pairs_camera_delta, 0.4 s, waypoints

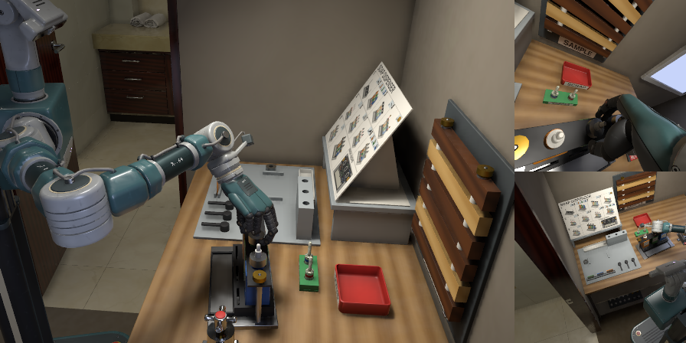R -5 135 1018, -3 88 48, 81 30 -50, 42, tips 14 18 124, 24 75 125, 6 75 125, -9 40 66, -22 39 59. Base. Camera 750, 2 -88 -47

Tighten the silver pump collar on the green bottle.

position x=-1 y=+1 z=-1 rotation rx=+1.2 ry=-35.8 rz=-19.5 grip=+1 thumb thumb_x=+0 thumb_y=+0 thumb_z=+0 index index_x=+0 index_y=+0 index_z=+0 middle middle_x=+0 middle_y=+0 middle_z=+0 ring ring_x=+0 ring_y=+0 ring_z=+0 little little_x=+0 little_y=+0 little_z=+0 | base forward=+0 left=+0 turn_left=+0.0
